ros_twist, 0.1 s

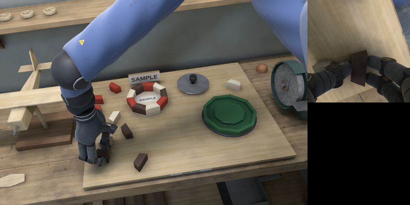R 595 229 61, 1 -1 -100, -77 64 -1, 20, tips 0 -22 176, 15 21 178, -15 21 178. Base. Camera 60 167 737, 70 -17 -69, -31 -95 -8

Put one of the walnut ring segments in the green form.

twist: {linear: {x: 0.003, y: -0.030, z: 0.148}, angular: {x: 0.00, y: 0.01, z: -0.09}}
gripper: {position: 0.005}
thumb: {thumb_x: 0.000, thumb_y: 0.000, thumb_z: 0.000}
index: {index_x: 0.000, index_y: 0.000, index_z: 0.000}
middle: {middle_x: 0.000, middle_y: 0.000, middle_z: 0.000}
cmd_vel: {linear: {x: 0.000, y: 0.000}, angular: {z: 0.00}}
